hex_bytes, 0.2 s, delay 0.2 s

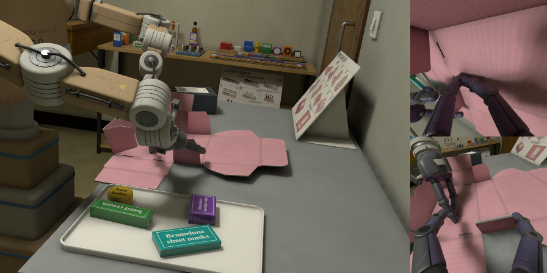R -39 376 1005, 14 42 90, 96 16 -23, 123, tips 0 -67 146, 0 72 145. L -95 424 1081, 16 85 -49, 24 45 86, 0, tips 0 -25 137, 0 -33 156. Base. Camera 1212, 3 33 94, 100 -10 0

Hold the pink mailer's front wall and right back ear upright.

8597177D182494C8451C78008008008007D7802800800800800800800FFF8008008008007F37FD800800800
